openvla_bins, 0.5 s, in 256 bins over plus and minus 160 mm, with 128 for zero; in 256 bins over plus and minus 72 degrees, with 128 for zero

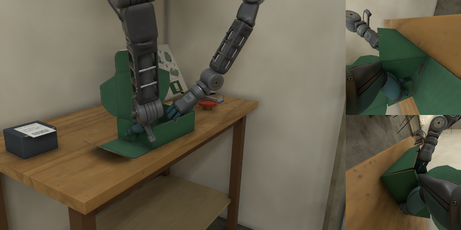R 6 25 1266, -46 66 60, -63 23 -74, 5, tips 12 38 123, 20 58 123, 4 58 124, -12 59 121. L -146 62 1101, -71 43 56, -55 16 -82, 0, tips 15 -33 123, 22 -47 124, 4 -48 122, -12 -46 121. Base. Camera 419, 1 -95 -30

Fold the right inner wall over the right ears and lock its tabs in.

128 124 127 130 129 127 0 129 137 123 128 123 126 129 125 127 128 125 128 129 128 127 128 128 129 22 128 142 131 133 121 129 128 124 128 128 123 129 128 128 128
